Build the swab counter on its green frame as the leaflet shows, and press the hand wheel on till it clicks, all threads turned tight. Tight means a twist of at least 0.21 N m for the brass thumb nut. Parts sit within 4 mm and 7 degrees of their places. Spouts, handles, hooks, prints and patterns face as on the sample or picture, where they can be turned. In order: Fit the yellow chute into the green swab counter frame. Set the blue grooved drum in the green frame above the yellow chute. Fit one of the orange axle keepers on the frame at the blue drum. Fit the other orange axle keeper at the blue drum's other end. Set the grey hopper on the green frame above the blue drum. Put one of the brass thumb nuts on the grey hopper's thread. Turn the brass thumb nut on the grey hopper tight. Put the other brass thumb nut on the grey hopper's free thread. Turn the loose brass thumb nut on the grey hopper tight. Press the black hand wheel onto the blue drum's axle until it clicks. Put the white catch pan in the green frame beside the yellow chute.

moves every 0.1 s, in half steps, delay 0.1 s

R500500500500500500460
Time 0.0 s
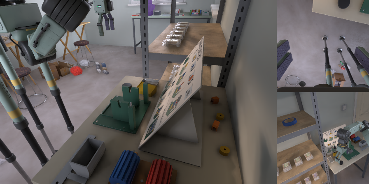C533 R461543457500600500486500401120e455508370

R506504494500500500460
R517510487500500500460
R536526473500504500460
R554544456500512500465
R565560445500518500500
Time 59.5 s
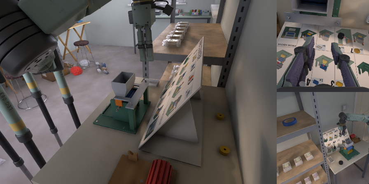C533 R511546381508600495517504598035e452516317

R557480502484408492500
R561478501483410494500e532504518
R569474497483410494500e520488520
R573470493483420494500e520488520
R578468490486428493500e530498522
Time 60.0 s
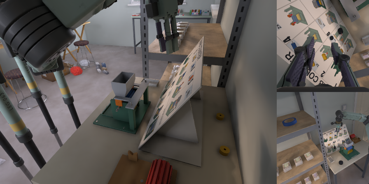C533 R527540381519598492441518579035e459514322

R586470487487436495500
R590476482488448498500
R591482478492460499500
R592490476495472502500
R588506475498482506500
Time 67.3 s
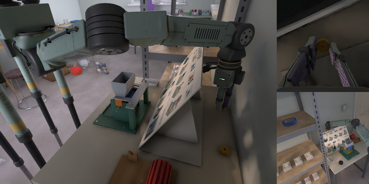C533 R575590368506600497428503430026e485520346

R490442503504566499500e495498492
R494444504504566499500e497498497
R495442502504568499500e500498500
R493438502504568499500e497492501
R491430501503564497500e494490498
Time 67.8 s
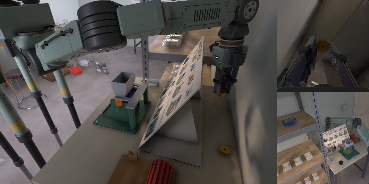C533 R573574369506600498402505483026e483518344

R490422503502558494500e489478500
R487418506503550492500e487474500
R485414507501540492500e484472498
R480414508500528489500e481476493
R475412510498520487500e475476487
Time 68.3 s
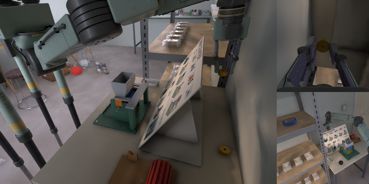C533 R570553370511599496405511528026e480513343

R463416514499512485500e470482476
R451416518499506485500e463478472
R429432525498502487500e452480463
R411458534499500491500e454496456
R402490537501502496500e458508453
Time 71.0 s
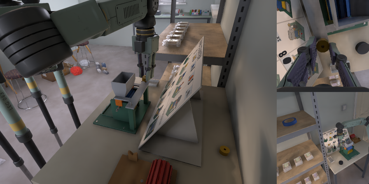C533 R507571393498600497418500557026e458518320

R500506500
hold
R500502500500500500504
hold
hold
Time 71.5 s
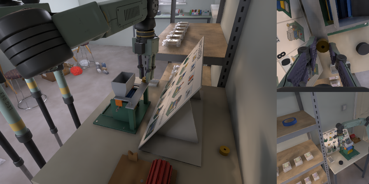C533 R507573393498600497418500557026e459519320

hold
hold
R500502500500500500512
hold
hold
hold
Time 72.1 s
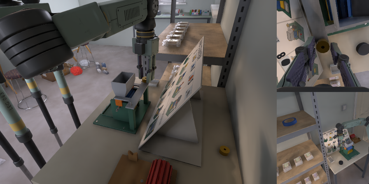C533 R507573393498600497418500557036e459519320

hold
R499502497503498499500
R497506497505496498500
R497506497505496498500
R498506499503474499500
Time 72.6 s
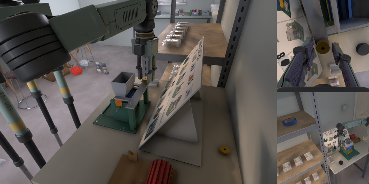C533 R507574392500600499417500555038e457520318

R500502500502436501500
R500500500500408500500
R500500500500398500500
R500502500500398500500e504512499
R500500500500398500500
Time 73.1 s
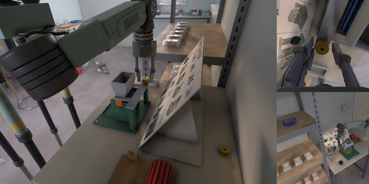C533 R507574392500600500400500491038e459528317

R500498500500400500500e499494502
R502500501500396500500e500496500
R501500498500398500500e498498499
R500500500500398500500e498498499
R500500500500396500500e504506501
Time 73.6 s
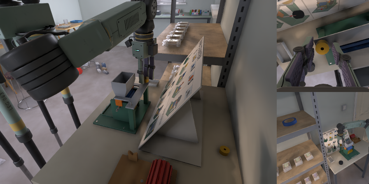C533 R507574392500600500447500415038e460528317

R500500500500396500500e498496499
R500502500500396500500e501504498
R500500500500398500500
R499500502500418500479
R500500500500458500500
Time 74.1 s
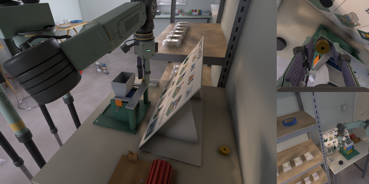C533 R507574392500600500536500407038e460530317

R500500500500488500500
hold
hold
hold
hold
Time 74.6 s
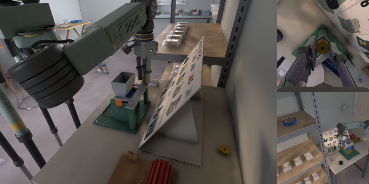C533 R507574392500600500546500411026e461532317

hold
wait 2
R500500500500546500500e485464501
R500500500500592500500
R500500500500614500500e473440503
R500500500500614500500
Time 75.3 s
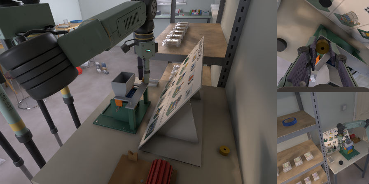C533 R507574392500600500516500401026e459526317

R500500500500614500500
R501500498500616500500e490478505
R501500498500614500500e500502500
R501500498500614500500e505512498
R501500498500614500500e502502501
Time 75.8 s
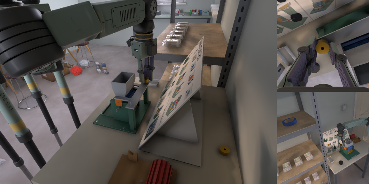C533 R507574393500600500423500436026e455518318

R501500498498616499500e502502501
R501500498497614501500e501496503
R499500496499614502500e500500500
R499500496500612500500e497496501
R499500496497616501500e503508497
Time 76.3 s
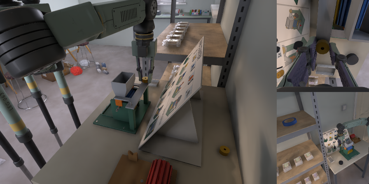C533 R507574393500600501405500532026e456518318

R499500496497614501500e500498500
R499500497499616502500e500502500
R497500497499614502500e498500499
R497498497499614502500e503506499
R497498497499612502500e500498500
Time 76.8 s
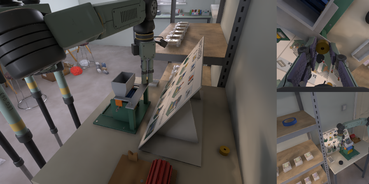C533 R507574393500600501471499596025e456518318

R497498497499614502500e500502500
R497498497499614502500e497496501
R497498497499616502500e500500500
R496498499499614502500e503506499
R496498499499612502500e502502501
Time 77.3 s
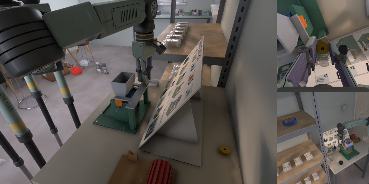C533 R507574393500600501575499567025e455518318

R496498499499614502500
R496498499499608502510e486462510
R496498499499568502500
R498498499499528502500
hold
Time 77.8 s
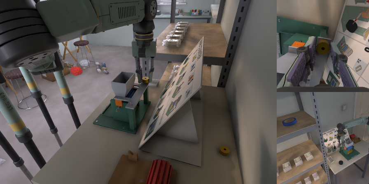C533 R507574392500600500599500483031e453513319

R500500500500492500500
R500500500500450500500
R500500500500404500500
R500500500500382500500e523556489
R500500500500378500500
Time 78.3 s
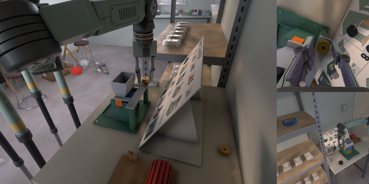C533 R507574392500600500599500515036e455517318

R500502500500378500500
R500500500500378500500
R499500502500378500500e509518499
R500500500500378500500e502502501
R500500500500376500500e498494499
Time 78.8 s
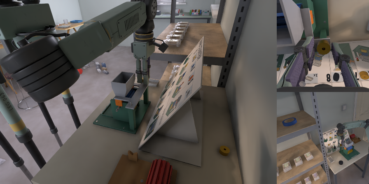C533 R507574392500600500542500591036e460528317

R500500500500378500500e502502501
R500500500500378500500e498498499
R500500500502376501500e500504500
R500500500502378501500e498498499
R500500500500378500500e501502498
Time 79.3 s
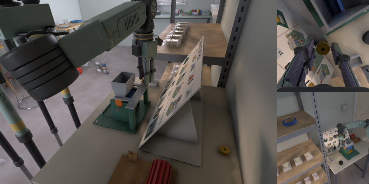C533 R507574392500600500437500577036e460528317

R500500500501380498500e498498499
R500500500500378500500e502502501
R500500500500380500500e500500500
R502500501500378500500e497492501
R500500500500376500500e498496499
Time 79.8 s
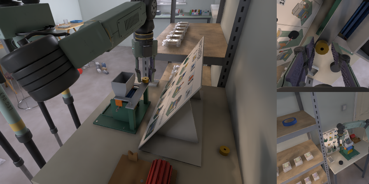C533 R507574392500600500405500468036e460528317

R500500500500376500500e498496499
R500500500500378500500e502502501
R500500500500380500500e500500500
R500500500502380501500e502504501
R500500500500378500500
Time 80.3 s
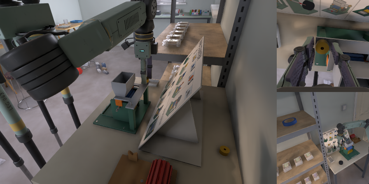C533 R507574392500600500487500401036e460528317

R500500500500376500500
R500500500500386500482
R500500500500428500500
R500500500500470500500
hold
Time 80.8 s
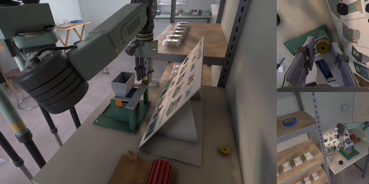C533 R507574392500600500574500433031e463536317

hold
hold
hold
hold
R499502502500550500500
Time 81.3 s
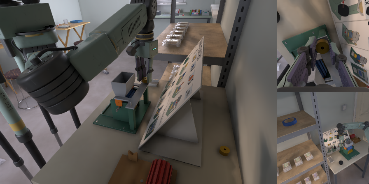C533 R507574392500600500576500435026e463536317

R499502502500598500500e484460498
R498502499500622500500
R498502499500622500500
R500502500499620502500
R500502500499622502500
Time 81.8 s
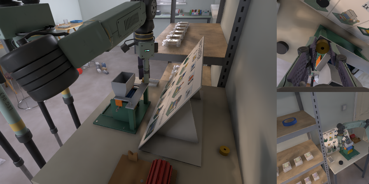C533 R507574392500600500508500400026e459527317

R500502500500622500500
R500502500500622500500e488474504
R501502498500622500500e497494501
R501502498498622499500e500500500
R501502498498624499500e499496502
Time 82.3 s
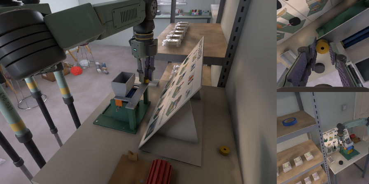C533 R507574393500600501415500448026e456519318

R501502498500620500500e496494501
R501502498500622500500e501504498
R499502497499622502500e500500500
R499502497499622502500e501504498
R499502497497622501500e500498500
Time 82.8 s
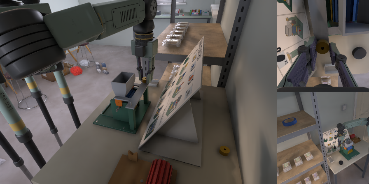C533 R507574393500600501410500544026e455518318

R499502497497624501500e503504499
R499502497499624502500e503506499
R497502497499622502500e500500500
R497502497499622502500e501504498
R497502497499620502500e497494501
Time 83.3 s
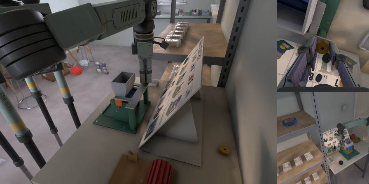C533 R507574393500600501510499599026e456518318

R497502497499620502500e500500500
R497502497499624502500e499496502
R496502499499622502500e502504501
R496502499499620502500e496488505
R496502499499614502510
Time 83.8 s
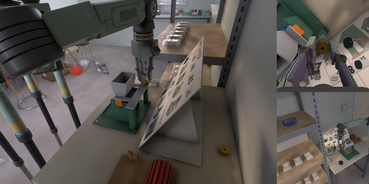C533 R507574393501600500589499546026e455518318

R496502499499574502500
R498502499499528502500
hold
R500500500500492500500
R500498500500450500500
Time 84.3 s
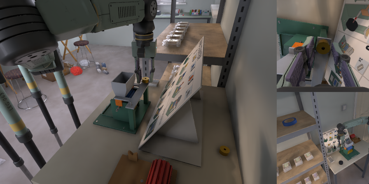C533 R507574392500600500598500482036e453513320

R500498500500404500500e519548488
R500500500500384500500
R500502500500376500500
R500500500500378500500
R500500500500378500500
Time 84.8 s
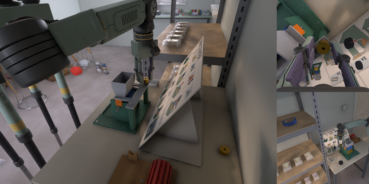C533 R507574392500600500582500557036e457523317

R500500500500378500500e509520499
R500502500500376500500e504506501
R500500500500378500500e499494502
R500500500500376500500e502502501
R500500500500380500500e500498500
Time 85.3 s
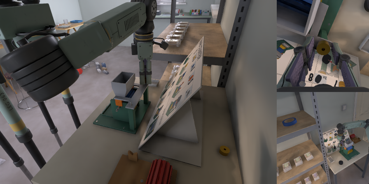C533 R507574392500600500496500600036e460528317

R500500500500378500500e502502501
R500500500500376500500e498498499
R500500500502376501500e500502500
R500500500500378500500e498498499
R500500500500378500500e501504498
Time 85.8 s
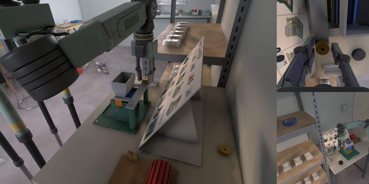C533 R507574392500600500405500531036e460528317

R500500500500380500500e500498500
R500500500502376501500e500502500
R500500500500376500500e498498499
R500500500500378500500e502502501
R500500500500378500500e500498500
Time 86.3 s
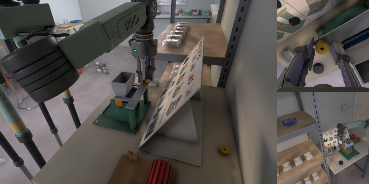C533 R507574392500600500429500429036e460529317

R500500500500380500500e502502501
R500500500500378500500e498498499
R500500500500376500500
R500500500500378500500e511532498
R500500500500386500482
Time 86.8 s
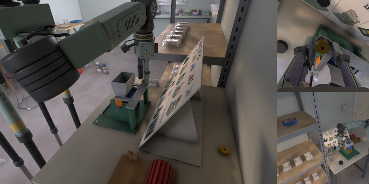C533 R507574392500600500521500402036e460530317

R500502500500426500500
R502500501500472500500
R500500500
hold
hold
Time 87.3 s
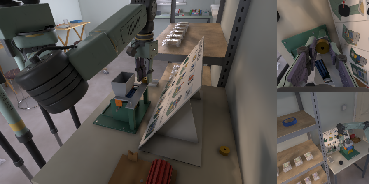C533 R507574392500600500577500436027e462535317

hold
hold
R499500502500548500500
R499500502500598500500
R498500499500622500500
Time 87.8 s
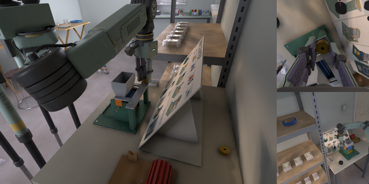C533 R507574392500600500560500420026e462534317

R498500499500622500500
R500500500500624500500e479446505
R500500500500622500500
R500500500500624500500
R500500500500622500500e490478503
